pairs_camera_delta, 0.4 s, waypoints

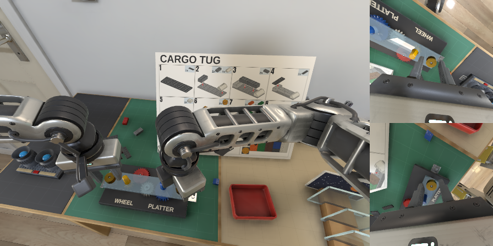R -9 155 398, 0 68 73, 50 63 -59, 37. L -194 136 417, 0 68 74, -99 11 -10, 37. Base. Camera 1260, 0 -68 -74

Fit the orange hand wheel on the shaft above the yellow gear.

R: position x=+58 y=-41 z=-14 rotation rx=+2.5 ry=-3.6 rz=-0.7 grip=+33 | L: position x=-20 y=-37 z=-12 rotation rx=+2.6 ry=-14.3 rz=-17.4 | base forward=+0 left=+0 turn_left=+0.0
